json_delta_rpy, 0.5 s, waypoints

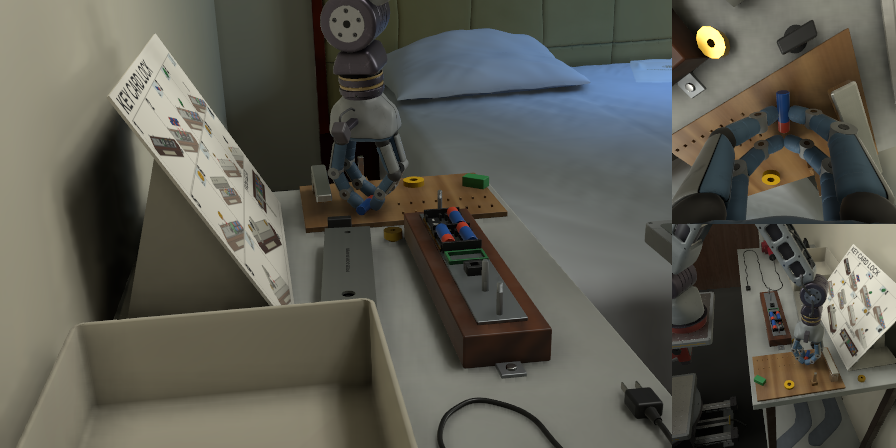R 731 -290 829, -5 -9 -99, 88 -47 -1, 9, tips 19 -13 146, 18 13 146, -18 6 144, -18 -7 144. Camera 855 799 1205, -6 -93 -36, -99 9 -5

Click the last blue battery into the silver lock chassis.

{"arm": {"position": {"x": -16.4, "y": 52.1, "z": 43.5}, "rotation": {"roll": 2.1, "pitch": -2.2, "yaw": -42.9}, "grip": 0.00, "thumb": {"thumb_x": 0.1, "thumb_y": 5.5, "thumb_z": -2.6}, "index": {"index_x": 0.0, "index_y": -9.0, "index_z": -2.9}, "middle": {"middle_x": 0.0, "middle_y": -2.0, "middle_z": -1.1}, "ring": {"ring_x": 0.0, "ring_y": 2.4, "ring_z": -1.0}}}
